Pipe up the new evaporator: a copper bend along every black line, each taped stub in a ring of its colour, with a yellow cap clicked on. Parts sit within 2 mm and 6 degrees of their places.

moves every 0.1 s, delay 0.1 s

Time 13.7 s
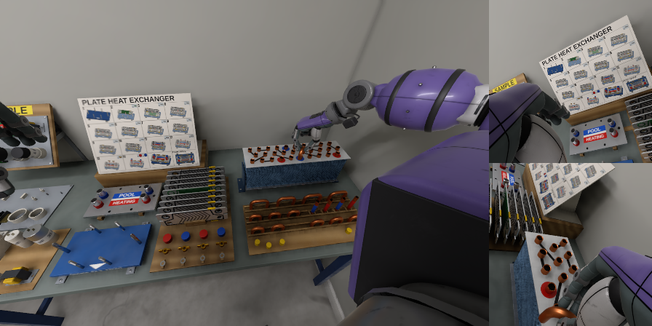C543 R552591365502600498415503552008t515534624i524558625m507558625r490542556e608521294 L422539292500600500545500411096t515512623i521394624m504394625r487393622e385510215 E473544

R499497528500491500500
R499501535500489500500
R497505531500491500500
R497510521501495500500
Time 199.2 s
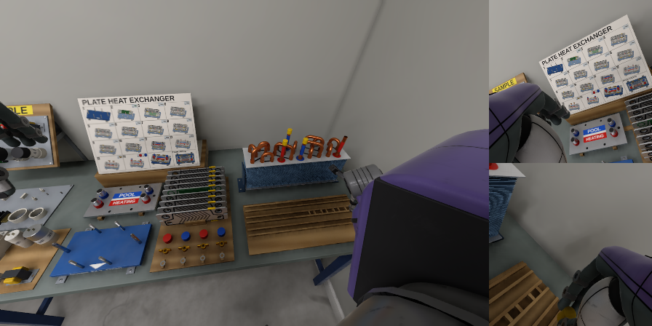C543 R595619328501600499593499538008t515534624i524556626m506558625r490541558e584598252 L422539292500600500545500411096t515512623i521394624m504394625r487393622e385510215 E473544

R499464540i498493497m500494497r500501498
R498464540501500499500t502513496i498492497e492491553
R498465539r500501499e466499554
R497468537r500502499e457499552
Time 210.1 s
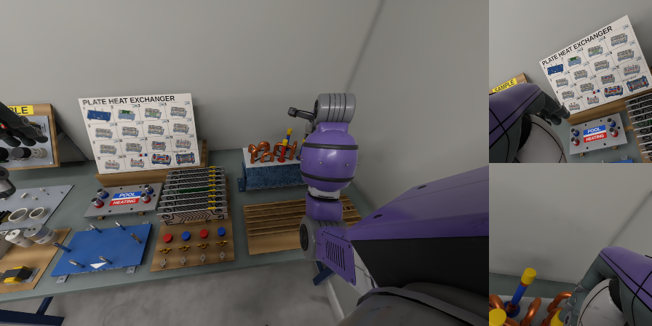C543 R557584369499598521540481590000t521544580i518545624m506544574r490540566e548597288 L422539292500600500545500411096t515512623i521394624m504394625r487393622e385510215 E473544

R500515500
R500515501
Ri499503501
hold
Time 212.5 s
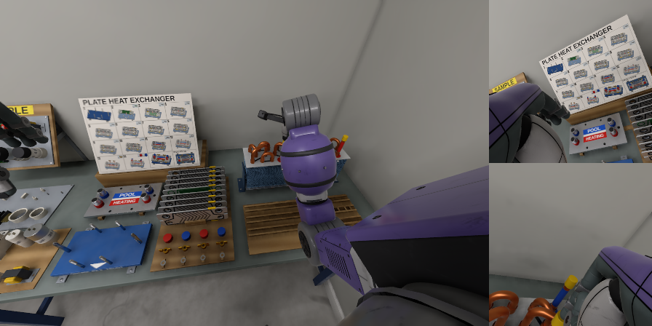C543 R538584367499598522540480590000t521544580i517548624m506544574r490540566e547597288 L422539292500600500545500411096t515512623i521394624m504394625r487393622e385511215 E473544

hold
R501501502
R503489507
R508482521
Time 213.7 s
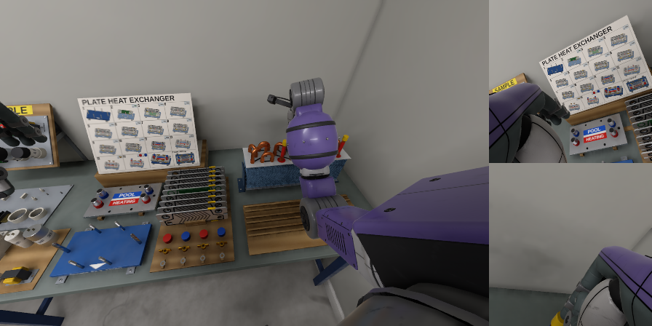C543 R545583383499598520540482590000t521544580i517548625m506544574r490540566e549590297 L422539292500600500545500411096t515512623i521394624m504394625r487393622e385510215 E473544

R500511500
R500514500
R500516500
hold
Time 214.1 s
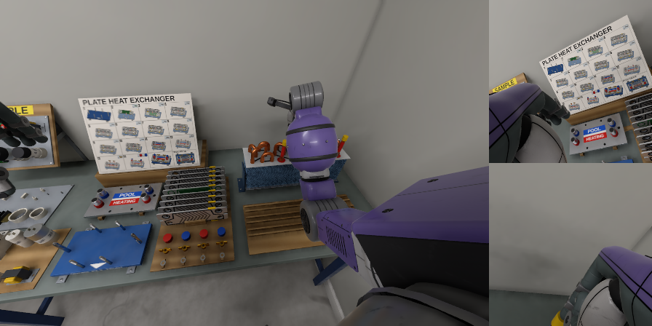C543 R545584384499598522540481590000t521544580i517547624m506544574r490540566e549591297 L422539292500600500545500411096t515512623i521394624m504394625r487393622e385510215 E473544

hold
R500497498
R500479493
R503464481
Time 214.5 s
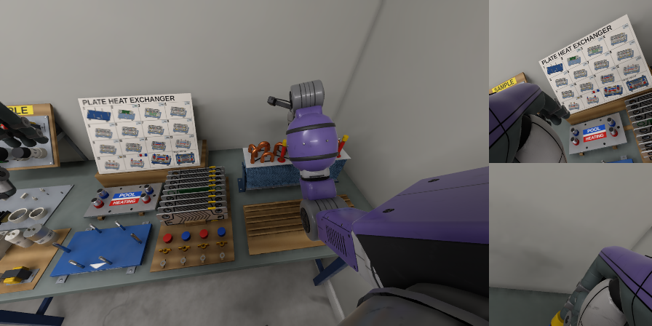C544 R546580382499598519540483590000t521544580i517548625m506544574r490540566e549589298 L422539292500600500545500411096t515512623i521394624m504394625r487393622e385510214 E473544

R505462466
R506473461
R506484463
R506489466e473505494
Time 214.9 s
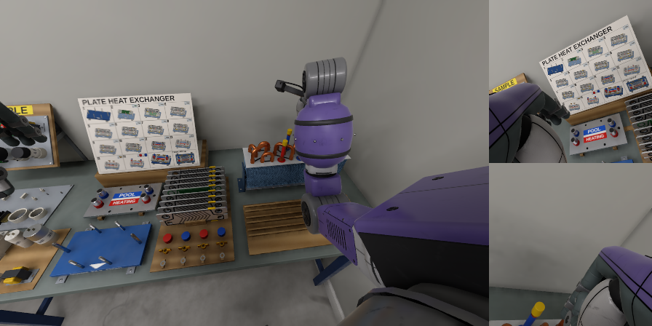C543 R548568367499598520540482590000t521544580i517548625m506544574r490540566e550589299 L422539292500600500545500411096t515512623i521394624m504394625r487393622e385510215 E473544

R507489461e429501492
R506490454e412491491
R505493459e432485493
R505496471e458485496
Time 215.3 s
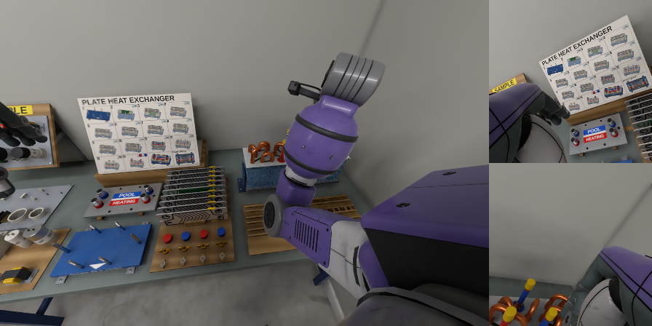C543 R551563350498598520539482590000t521544580i517548625m506544574r490540566e521586296 L422539292500600500545500411096t515512623i521394624m504394625r487393622e385510215 E473544

R504498485e480491499
Re493496500
hold
hold
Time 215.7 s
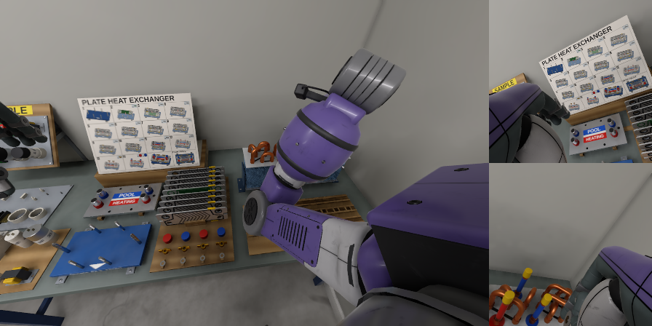C543 R551563346499598519540483590000t521544580i517548625m506544574r490540566e515584295 L422539292500600500545500411096t515512623i521394624m504394625r487393622e385510215 E473544

hold
R500501500
R504501500
R515499501e504495508
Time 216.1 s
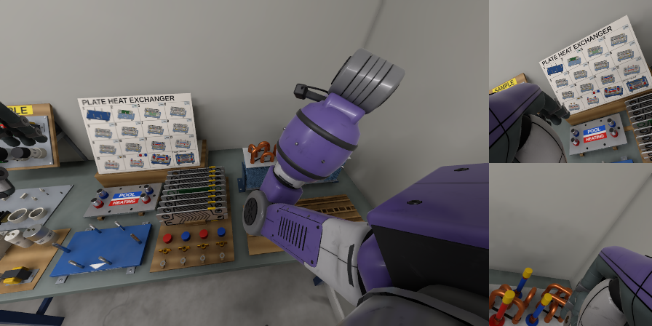C543 R552563346499598519540483590000t521544580i517548625m506544574r490540566e516584295 L422539292500600500545500411096t515512623i521394624m504394625r487393622e385510215 E473544

R528498502e507489515
R541497502e512484522
R548497502e518481526
R550496503500500500500e523480526
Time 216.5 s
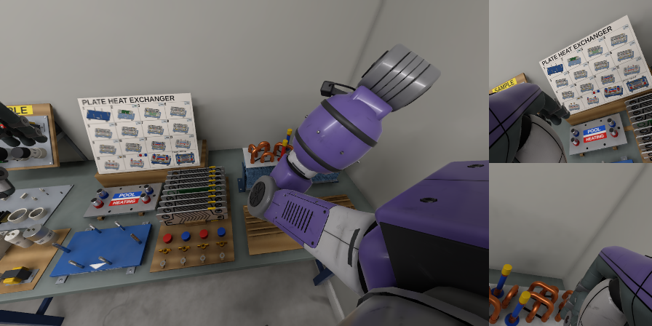C543 R568562347498598519540483590000t521544580i517548625m506544574r490540566e521577304 L422539292500600500545500411096t515512623i521394624m504394625r487393622e385510215 E473544

R545496503e524482522
R534497501e519487515
R523499500e514493509
R510499500
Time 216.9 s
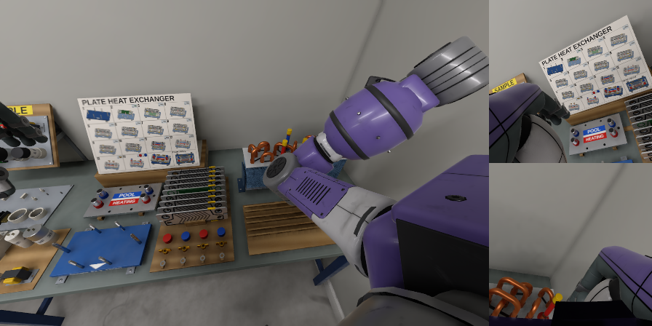C543 R583560348498598519540483590000t521544580i517548625m506544574r490540566e529571312 L422539292500600500545500411096t515512623i521394624m504394625r487393622e385510215 E473544

hold
hold
hold
Ri500501500
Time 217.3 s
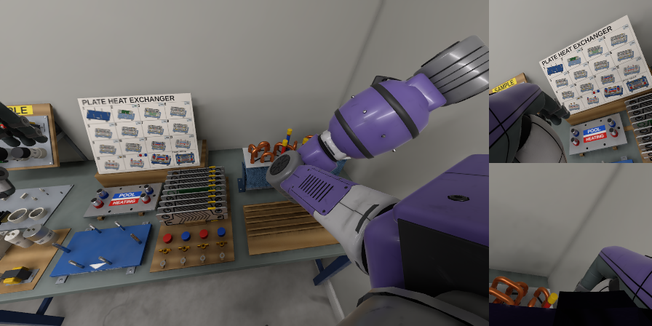C543 R584560348499598519540483590000t521544580i517548625m506544574r490540566e530571312 L422539292500600500545500411096t515512623i521394624m504394625r487393622e385510215 E473544

Rt500501510i499512503m500500506r500500502
Rt497488534i499532505m499505525r500499518
Rt495462543i500547502m498530545r498515543
Rt495449531i503542498m498552542r497546552
Rt497457510i505528495m499551523r497560535
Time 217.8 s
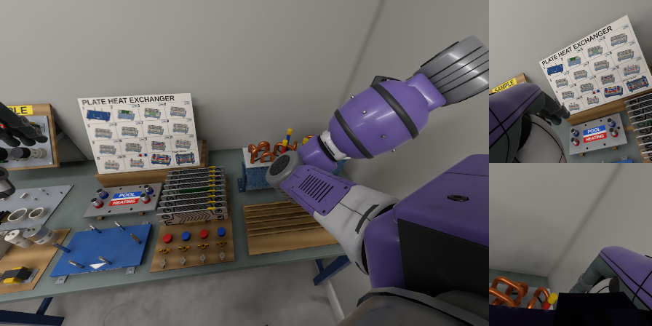C543 R584560348499598519540483590035t517522621i517586629m504559613r489545600e530571312 L422539292500600500545500411096t515512623i521394624m504394625r487393622e385510215 E473544

Rt499477498m500535505r500546511
Rt500491498m500517500r501522499
Rt500496499r500512498
Rm500502500
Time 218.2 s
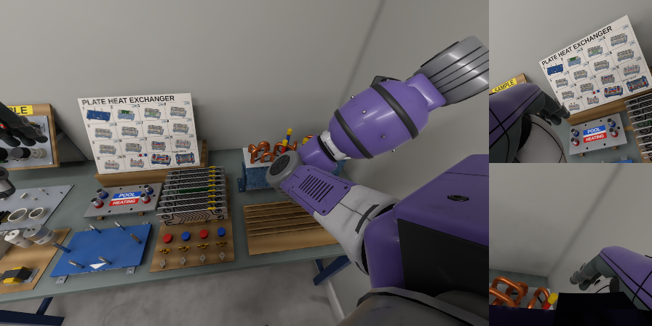C543 R584560348499598519540483590096t515488623i521602625m504605626r488601622e530571312 L422539292500600500545500411096t515512623i521394624m504394625r487393622e385510215 E473544

hold
Rr500501500
hold
hold
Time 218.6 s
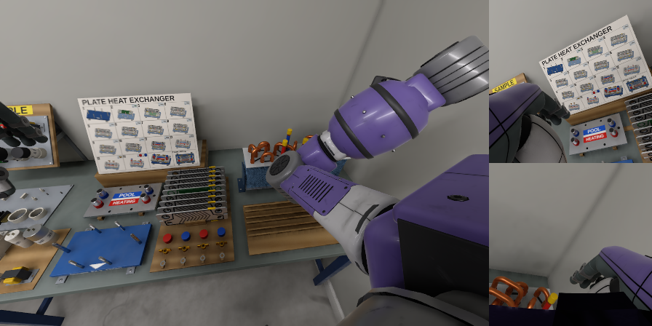C543 R584560348499598519540483590096t515488623i521602625m504606626r487607622e530571312 L422539292500600500545500411096t515512623i521394624m504394625r487393622e385510215 E473544

hold
hold
hold
hold
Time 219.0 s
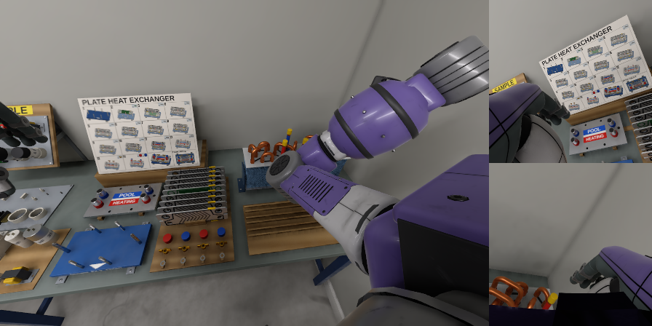C543 R584560348499598519540483590096t515488623i521602625m504606626r487607622e530571312 L422539292500600500545500411096t515512623i521394624m504394625r487393622e385510215 E473544

hold
hold
hold
hold
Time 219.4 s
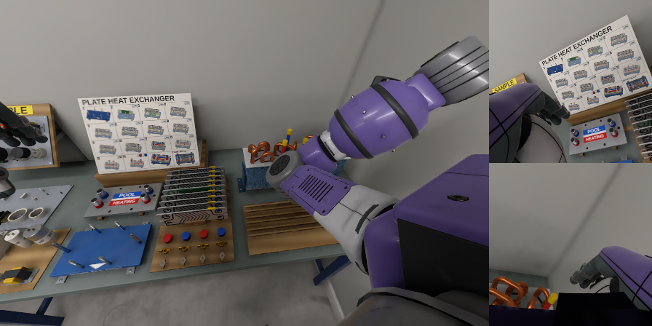C543 R584560348499598519540483590096t515488623i521602625m504606626r487607622e530571312 L422539292500600500545500411096t515512623i521394624m504394625r487393622e385510215 E473544

done
